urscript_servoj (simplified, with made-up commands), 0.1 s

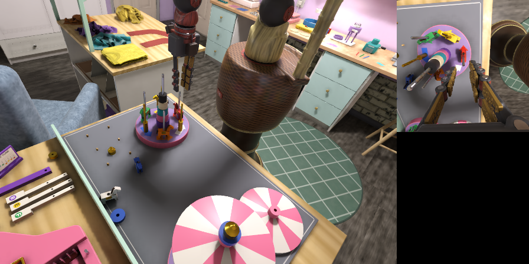R joints -19 -3 39 110 0 33 -95, 455 139 199, 0 1 -100, -91 -41 -1, 30. Torso joints 250. Camera 638 780 618, -29 -66 -70, -95 29 12
servoj([-0.3288, -0.0587, 0.6777, 1.9219, -0.0003, 0.5717, -1.6608])
rq_move(197)
set_torso([0.250])

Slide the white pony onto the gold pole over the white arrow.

servoj([-0.4160, -0.0794, 0.6200, 1.8964, -0.0165, 0.6860, -1.6737])
